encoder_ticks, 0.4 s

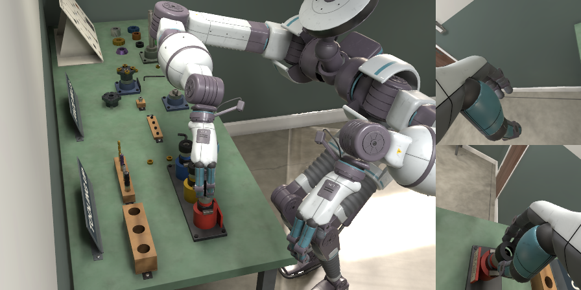R joints 141 22 -95 102 -96 53 -148, 713 177 964, 1 2 -100, 59 81 2, 38, tips 21 28 153, 34 86 155, 9 87 154. L joints 142 86 -84 114 73 -83 44, 661 531 1035, 0 1 -100, -95 -31 0, 62, tips 21 -17 154, 34 -99 155, 9 -99 155. Torso joints 278. Camera 1293 1104 1851, -45 -69 -57, -85 53 4
3649,2302,962,3212,959,2655,366,38,21,28,153,34,86,155,9,87,154,3661,3026,1091,3340,2882,1104,2549,62,21,-17,154,34,-99,155,9,-99,155,278

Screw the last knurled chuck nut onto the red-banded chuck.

3658,2298,943,3222,927,2654,431,22,22,39,151,33,81,153,9,81,152,3661,3026,1091,3340,2882,1104,2549,62,21,-16,154,34,-99,155,9,-99,155,278
